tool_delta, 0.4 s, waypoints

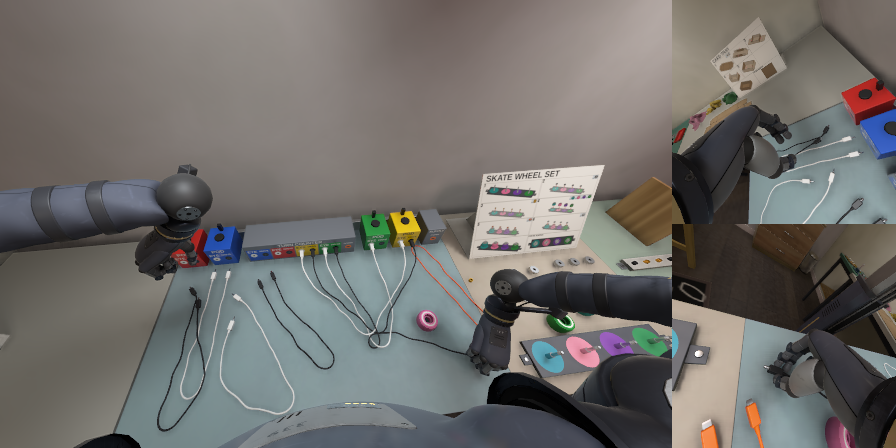R 379 665 110, 5 100 -2, -32 0 -95, 10, tips 15 34 125, 24 57 126, 6 59 125, -10 40 66, -22 39 60. L -343 437 254, -1 100 5, 96 0 29, 24, tips 15 -27 124, 23 -66 125, 6 -67 125, -10 -40 66, -21 -39 60. Base. Head -7 50. Camera 680, 0 77 64, 100 0 0

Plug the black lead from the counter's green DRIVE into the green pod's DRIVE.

R500499491501500500490t501507498i499494499m500497499r500500499l500500499 L500501500499500500501t500500500i500500500m500500500r499500500l500501500
